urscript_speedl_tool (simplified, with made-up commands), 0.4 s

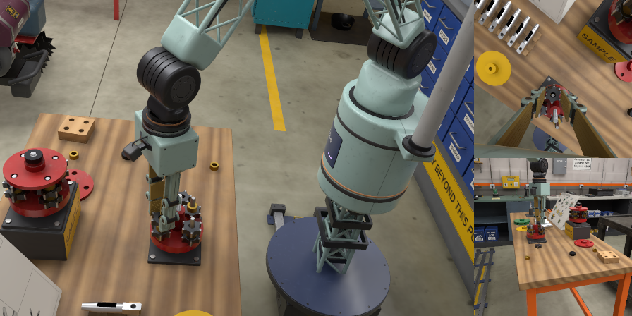R -58 799 769, 0 100 0, -53 0 85, 42. Camera 924, 8 63 77, 99 -13 0

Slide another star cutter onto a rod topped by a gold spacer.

speedl(in_tool([-0.001, 0.000, 0.023, 0.00, 0.00, 0.00]), a=5)
rq_move(207)
